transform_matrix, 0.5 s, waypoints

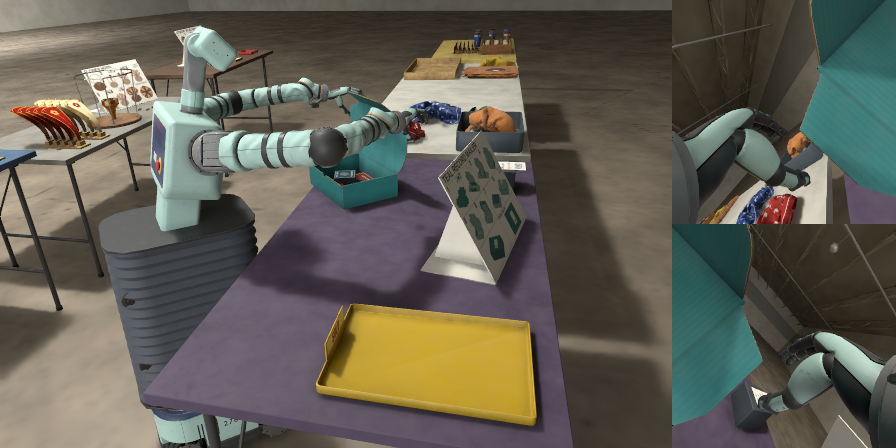R 709 -223 242, 63 21 -75, 71 24 67, 57, tips 13 5 105, 18 74 106, 3 74 105. L 722 218 230, 60 -24 -76, -71 29 -65, 57, tips 13 -5 104, 18 -74 105, 4 -74 105. Base. Camera -165 -1576 698, 36 83 -43, 90 -42 -6
right matrix: -0.318 0.707 0.631 0.709 0.948 0.238 0.211 -0.223 -0.001 0.666 -0.746 0.242; gripper: 0.057; thumb: 0.013 0.005 0.105; index: 0.018 0.074 0.106; middle: 0.003 0.074 0.105
left matrix: -0.376 -0.706 0.600 0.722 -0.926 0.291 -0.239 0.218 -0.006 -0.646 -0.763 0.230; gripper: 0.057; thumb: 0.013 -0.005 0.104; index: 0.018 -0.074 0.105; middle: 0.004 -0.074 0.105
base: 0.000 0.000 0.000

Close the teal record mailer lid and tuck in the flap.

right matrix: -0.368 0.712 0.599 0.722 0.930 0.281 0.237 -0.221 0.000 0.644 -0.765 0.230; thumb: 0.013 0.004 0.105; index: 0.018 0.075 0.106; middle: 0.003 0.075 0.105
left matrix: -0.377 -0.705 0.600 0.725 -0.926 0.290 -0.240 0.218 -0.005 -0.647 -0.763 0.230; thumb: 0.013 -0.004 0.104; middle: 0.004 -0.075 0.105
